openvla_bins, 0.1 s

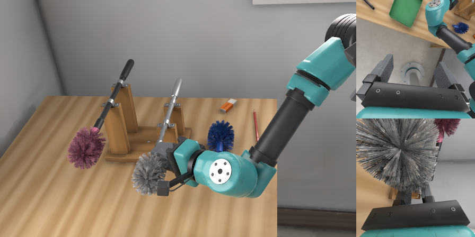R -36 82 1017, -75 -17 64, -28 -79 -54, 23. L 300 -2 690, -35 70 62, 6 -64 76, 94. Camera 1575, -10 -80 -59

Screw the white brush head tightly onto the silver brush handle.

128 128 128 127 130 125 71 128 128 128 128 128 128 255
